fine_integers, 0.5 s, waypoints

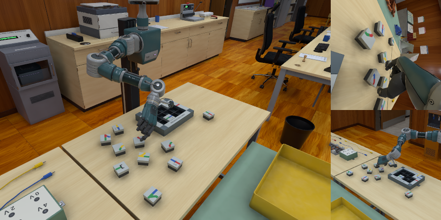R 511 -528 919, -35 -50 -79, 82 -58 0, 39, tips 15 9 124, 15 84 125, 6 43 75, -10 40 66, -22 39 60. Base. Camera 1041 -1070 1515, -50 69 -53, 79 61 4
51142,-52766,91900,24118,12505,-8254,3948,1480,936,12428,1528,8427,12537,634,4340,7456,-987,4013,6609,-2165,3902,5979,0,0,0

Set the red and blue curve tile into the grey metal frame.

50459,-53271,88487,24138,12359,-8578,2985,1480,1736,12428,1528,7627,12537,636,4342,7422,-997,4040,6557,-2144,3905,5988,0,-2,1
